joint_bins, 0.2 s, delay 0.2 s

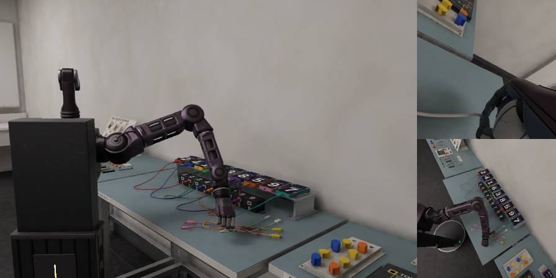R joints 134 56 99 108 8 10 -100, -55 -566 44, 0 0 -100, -99 -17 0, 0, tips 15 33 91, 16 43 92, 6 37 53, -9 35 48, -18 35 43. Torso joints 647. Base. Camera -1210 -443 569, 98 -4 -17, -4 -100 1

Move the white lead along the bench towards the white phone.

134 112 120 121 126 152 126 1 128 128 128 128 128 128 128 128 128 128 128 128 128 128 128 128 128 128 128
